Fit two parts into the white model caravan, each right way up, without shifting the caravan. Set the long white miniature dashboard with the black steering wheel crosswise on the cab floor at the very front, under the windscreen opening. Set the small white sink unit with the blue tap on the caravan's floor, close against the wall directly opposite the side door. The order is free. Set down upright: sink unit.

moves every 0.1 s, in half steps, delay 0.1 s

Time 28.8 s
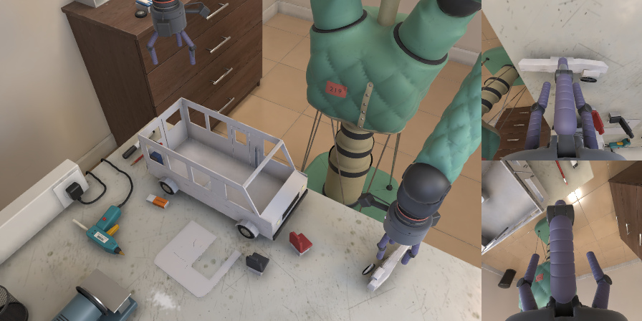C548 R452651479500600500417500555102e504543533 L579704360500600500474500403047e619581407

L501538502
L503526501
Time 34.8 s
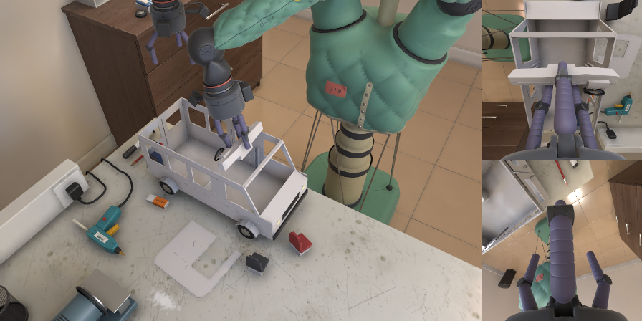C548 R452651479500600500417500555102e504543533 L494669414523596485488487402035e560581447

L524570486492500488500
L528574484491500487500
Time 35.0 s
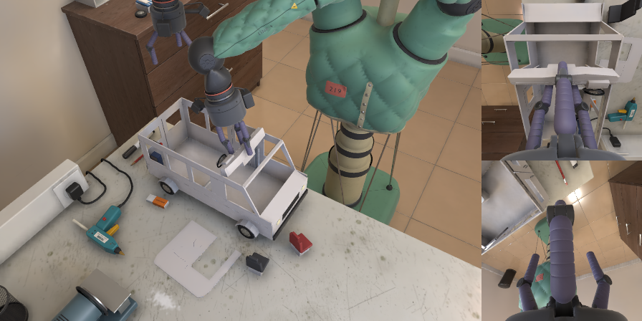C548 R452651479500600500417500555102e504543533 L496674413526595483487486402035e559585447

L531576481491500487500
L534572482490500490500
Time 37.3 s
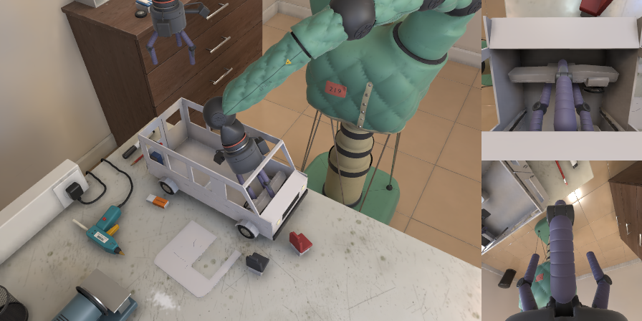C548 R452651479500600500417500555102e504543533 L508704405540588474484478404041e556605443

L506496498498500497500
L506494498497500495504
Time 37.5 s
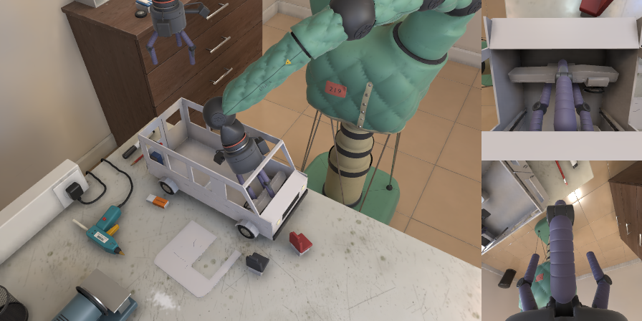C548 R452651479500600500417500555102e504543533 L509704405541588474484478404041e556605443

L506492501497500495500
L504490502496500498507
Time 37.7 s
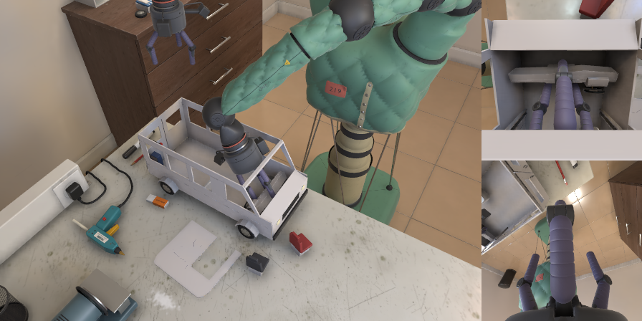C548 R452651479500600500417500555102e504543533 L509704404542586473484478404041e556606443

L499484503
L495478506
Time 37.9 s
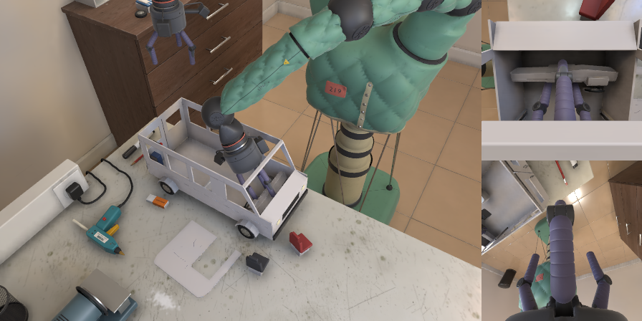C548 R452651479500600500417500555102e504543533 L509704405543586472484477404041e555606444

L486470512
L476462519501500502500
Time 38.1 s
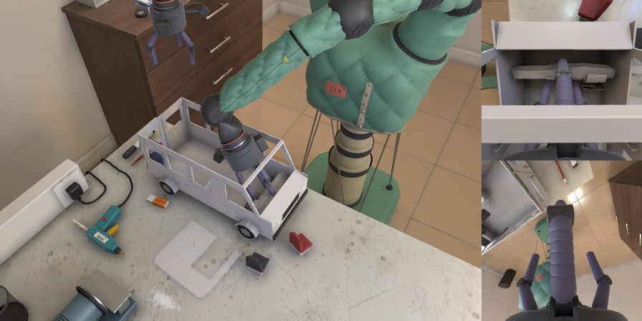C548 R452651479500600500417500555102e504543533 L508702405543586471484476404048e555605444

L466452525503500505500
L460442530506500508500
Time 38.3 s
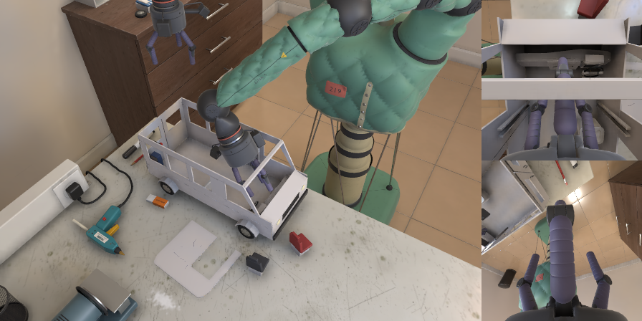C548 R452651479500600500417500555102e504543533 L506699407542586472484476404048e555604445

L457428532509500513500
L455412533511500517507
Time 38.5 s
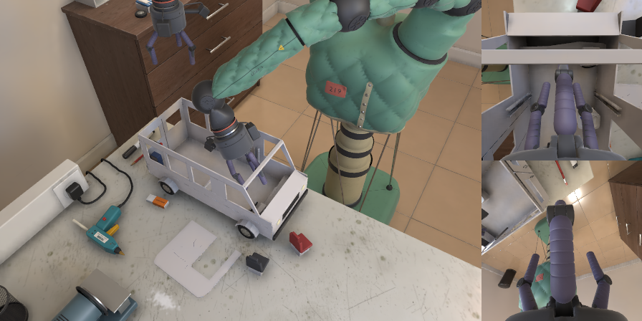C548 R452651479500600500417500555102e504543533 L503696408541587473484477404048e554602447

L457394532512500518500
L460382530514500520522
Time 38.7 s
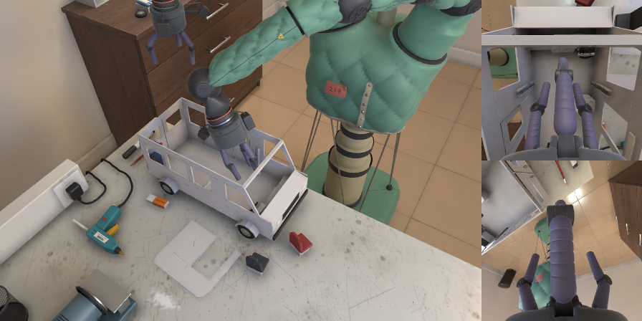C548 R452651479500600500417500555102e504543533 L499689411537590475485479403048e554598448

L466374525515500519500
L470368523515500519523
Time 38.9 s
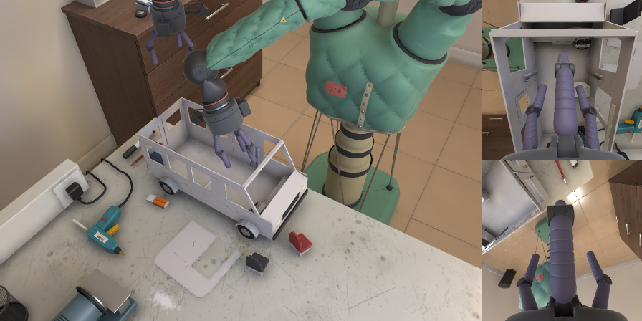C548 R452651479500600500417500555102e504543533 L494678414531593479486483402070e555592449

L475370520512500518500
L478374517511500517514
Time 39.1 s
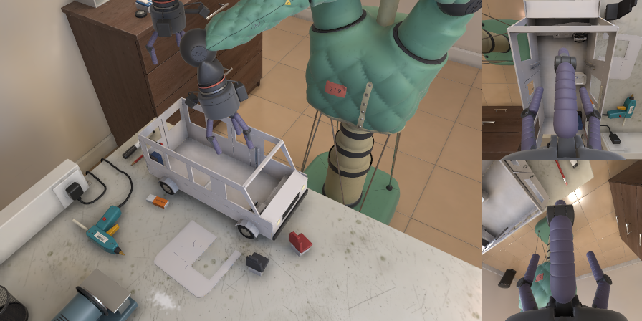C548 R452651479500600500417500555102e504543533 L492667416526595483487486402084e557585449

L484396516509500513500
L489422512507500510500
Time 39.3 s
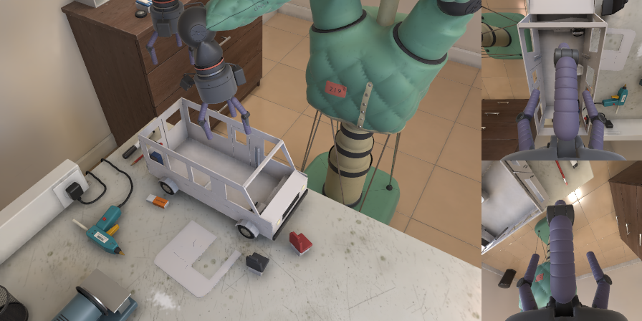C548 R452651479500600500417500555102e504543533 L490657417521597486487488402091e559580450

L495456506
hold
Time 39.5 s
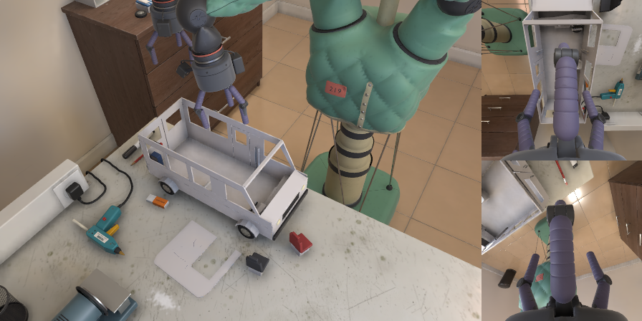C548 R452651479500600500417500555102e504543533 L488651418518598487488490401091e560576451

hold
hold
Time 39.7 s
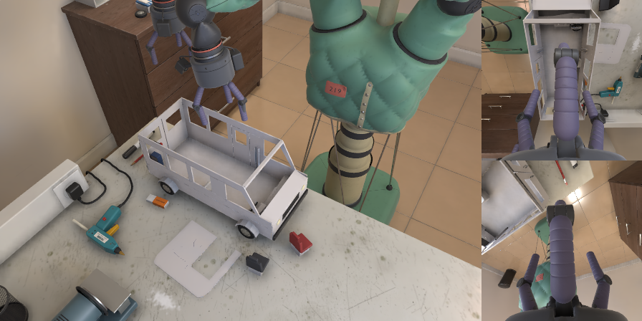C548 R452651479500600500417500555102e504543533 L488650418518598488488490401091e561576451

hold
hold
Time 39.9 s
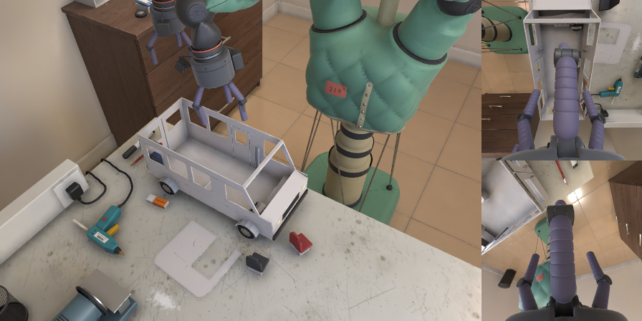C548 R452651479500600500417500555102e504543533 L488650418518598488488490401091e561576451

hold
hold
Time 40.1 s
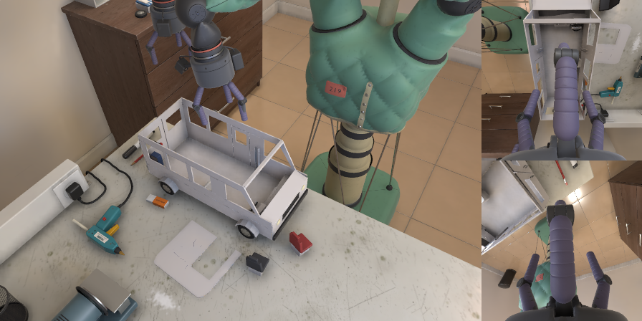C548 R452651479500600500417500555102e504543533 L488650418518598488488490401091e561576451

hold
hold
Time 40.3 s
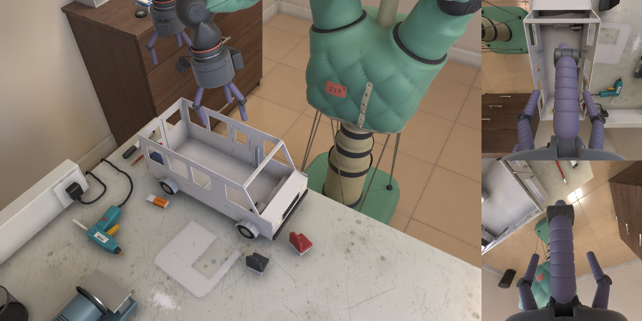C548 R452651479500600500417500555102e504543533 L488650418518598488488490401091e561576451

done
